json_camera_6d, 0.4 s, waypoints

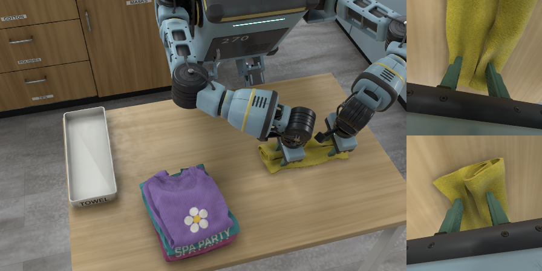R 234 60 1318, -7 42 90, -23 -89 40, 41. L 385 31 1345, -8 42 90, -22 -89 40, 40. Base. Camera 1828, 1 -66 -75
{"right": {"position": [0.234, 0.060, 1.318], "rotation": [-0.970, 0.180, -0.165, -0.232, -0.888, 0.398], "gripper": 0.041}, "left": {"position": [0.385, 0.031, 1.345], "rotation": [-0.973, 0.165, -0.164, -0.218, -0.892, 0.397], "gripper": 0.040}, "base": [0.000, 0.000, 0.000]}

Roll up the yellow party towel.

{"right": {"position": [0.230, 0.055, 1.326], "rotation": [-0.970, 0.183, -0.161, -0.239, -0.850, 0.470], "gripper": 0.052}, "left": {"position": [0.383, 0.026, 1.353], "rotation": [-0.971, 0.173, -0.165, -0.231, -0.855, 0.464], "gripper": 0.052}, "base": [0.000, 0.000, 0.000]}
